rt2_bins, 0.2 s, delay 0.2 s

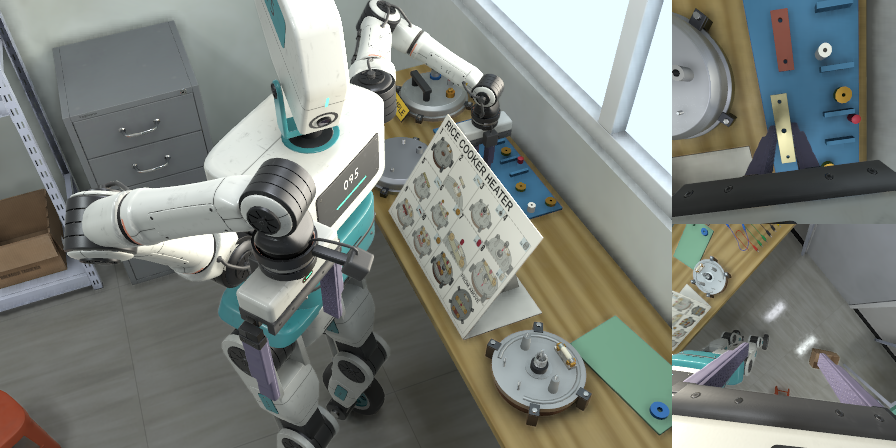R 326 -390 550, 0 0 -100, 0 -100 0, 128. L 173 553 20, 0 0 -100, 62 78 0, 27. Base. Camera 674 -769 1299, -41 56 -72, 84 54 -6

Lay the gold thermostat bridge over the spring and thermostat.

0 128 128 128 128 128 128 0 144 117 147 128 128 128 211 128 128 128
